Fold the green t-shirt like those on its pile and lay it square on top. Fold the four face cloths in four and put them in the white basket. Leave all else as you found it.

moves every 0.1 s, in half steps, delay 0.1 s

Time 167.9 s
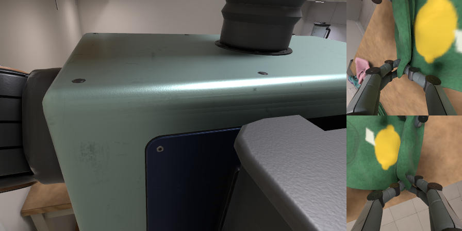C530 R507647455473596506506495600000t500495644i512511647m488514644e550579376 L473647462515584553466554423001t500505644i512488648m488487645e464571356

hold
R502498501t500519488i500479490m500488495 L500494500t500480487i500522489m500513494
R502498504t500503496i500494496m500498499 L500494503504500501500t500496495i500508495m500502498
R502496504t500484501i500511499m500510502 L500496503506500502500t500516500i500491498m500490501
R502496504t500477501i500517499m500514502 L502498501507500500500t500523501i500484499m500486501
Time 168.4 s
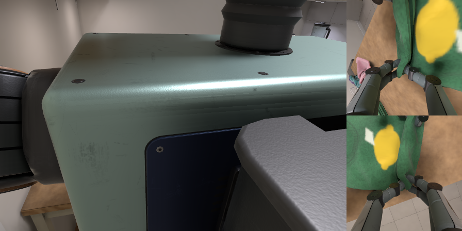C530 R508647456473596506506495600001t500494644i512511647m488514644e550578377 L473646463514583554466555424002t500506644i512488647m488486645e464570356

R502496504t500475502i500519500m500516502 L502494501507500500500t500525502i500482500m500484502
R502496504501500498500t500485501i500512500m500509501 L501496498506500502500t500520501i500488500m500491501
R500496503t500495500i500504500 L502494501506500502500t500514500i500496500
R500496503 L502496501507500500500t500509500
R502496504t500502500m500499500 L500496503
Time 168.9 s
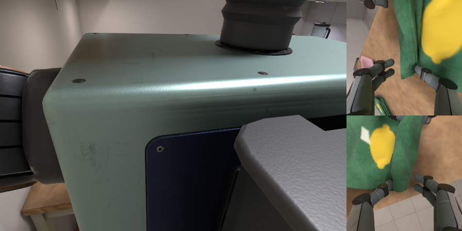C530 R508646458474596507506495600042t500469645i512529646m488528647e550575380 L474646465513580558465559427044t500533645i512471646m488472646e465572356

R502496504 L499498502504500501500t500502501
L498498499t500500501
Lt500498501
Lt500498501
Lt500498501
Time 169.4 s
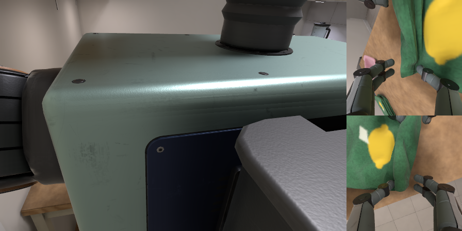C530 R508646459474596507506495600040t500471645i512528646m488528647e550573381 L474646467513578561465561429046t500535645i512472646m488472646e464570356

Lt500497501
R500496500 L501496496503500500500
R501494508500500497500 L502494504510500497500t500498500
R502486514 L503490510512498497500t500498500
R504474508 L501476508504500498500t500498500
R503462500 L503462500494502498500
